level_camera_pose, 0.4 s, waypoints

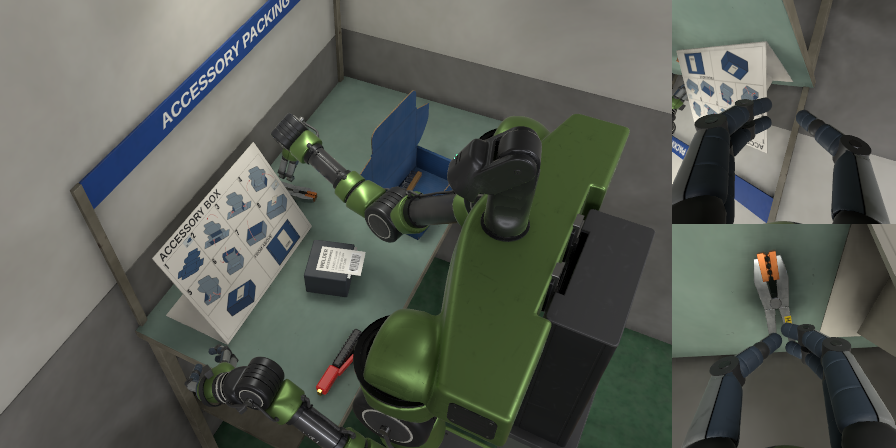R -200 1347 1339, -24 97 5, -38 -5 -92, 1, tips 0 -11 146, 12 6 147, -12 8 147. L -340 1274 706, -38 57 73, -80 19 -56, 26, tips 0 22 145, 12 -21 146, -12 -21 147. Base. Camera 2259, -4 76 65, 100 5 0
R450837585476597505462495408001t500500500i500500500m500500500 L415819427462557573420519444026t500500500i500500500m500500500 B500500500

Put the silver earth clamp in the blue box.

R451845586476597503466495406061t500471500i500534500m500531500 L415819427462557573420520444027
